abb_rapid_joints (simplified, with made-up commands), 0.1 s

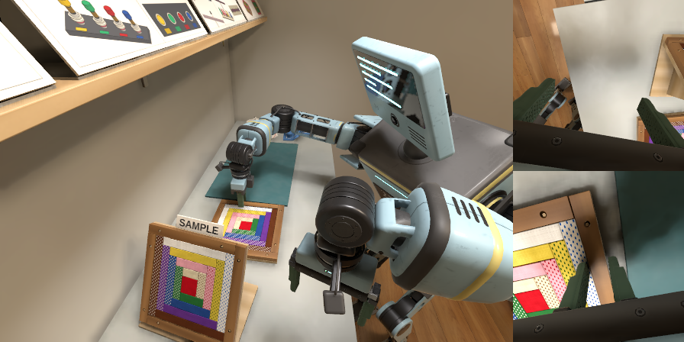R joints 138 53 -102 96 -84 87 74, 560 -324 37, 2 -1 -100, -54 -84 0, 27. L joints 159 31 -106 77 -63 99 80, 580 209 226, 0 -1 -100, 60 -80 0, 110. Torso joints 260. Base. Camera 779 404 666, -30 -78 -55, -92 38 -3
T_ROB_R: MoveAbsJ [138.0,53.5,-102.0,95.7,-84.1,86.9,74.2], v10, fine, tool0;
T_ROB_R: g_MoveTo 27.0;
T_ROB_L: MoveAbsJ [159.3,31.1,-106.0,76.6,-62.6,98.6,80.4], v10, fine, tool0;
T_ROB_L: g_MoveTo 110.0;
Set_torso [260.1];
Set_base [0.0,0.0,0.0];

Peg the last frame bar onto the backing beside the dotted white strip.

T_ROB_R: MoveAbsJ [138.1,53.5,-102.0,95.9,-84.2,86.9,74.3], v10, fine, tool0;
T_ROB_R: g_MoveTo 36.0;
